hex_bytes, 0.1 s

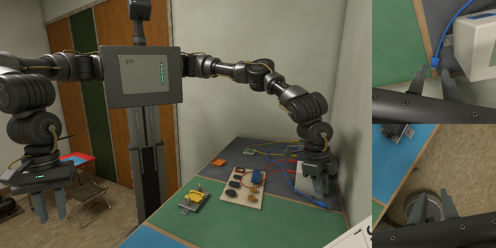R -327 298 377, 2 100 -8, -95 0 -31, 27. L 426 376 537, 20 98 -7, 81 -12 57, 30. Base. Camera 1284, -1 23 97, 100 4 0

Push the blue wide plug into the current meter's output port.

800800800800800800C1D8027FF829800800800BAD800800800
